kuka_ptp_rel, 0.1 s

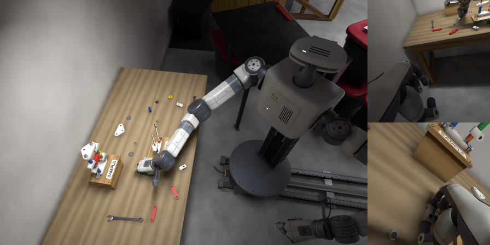R joints 63 11 -52 48 10 -82 76, 757 -226 -1, 4 -4 -100, 67 -74 6, 21, tips 16 21 106, 17 71 107, 6 43 72, -10 40 64, -21 39 58. L joints 67 95 -71 119 112 -47 -2, 431 338 139, -11 -33 -94, -92 39 -3, 16, tips 18 -26 107, 17 -68 108, 6 -44 74, -10 -40 66, -21 -39 59. Torso joints 608. Base. Camera 833 285 1157, -30 -47 -83, -81 59 -4

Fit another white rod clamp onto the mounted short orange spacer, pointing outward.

R: PTP_REL {A1 0.26, A2 0.41, A3 0.25, A4 0.82, A5 0.19, A6 -0.75, A7 -0.40}
R: GRIP(6.1)
R: SET_thumb({thumb_x 0.4, thumb_y 1.2, thumb_z -0.5})
R: SET_index({index_x 0.0, index_y -1.4, index_z -0.2})
R: SET_middle({middle_x 0.0, middle_y 0.1, middle_z -1.7})
R: SET_ring({ring_x 0.0, ring_y 0.0, ring_z -1.7})
R: SET_little({little_x 0.2, little_y 0.5, little_z -1.2})
L: GRIP(15.1)
